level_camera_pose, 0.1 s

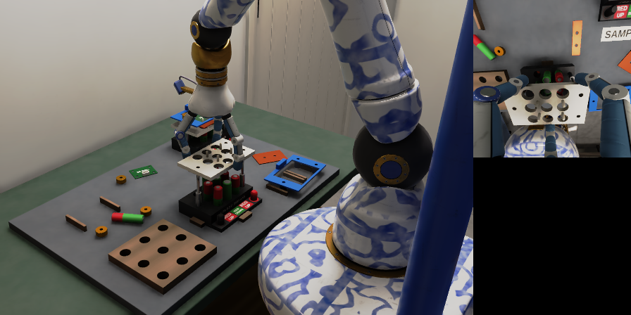R -42 495 922, 0 100 0, 95 0 32, 99, tips 0 -51 147, 46 22 146, -63 32 147. Base. Camera 630, 1 48 88, 100 -2 0
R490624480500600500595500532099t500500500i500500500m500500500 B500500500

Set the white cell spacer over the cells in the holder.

R489624480500600499595500532084t500504500i479498498m524493502
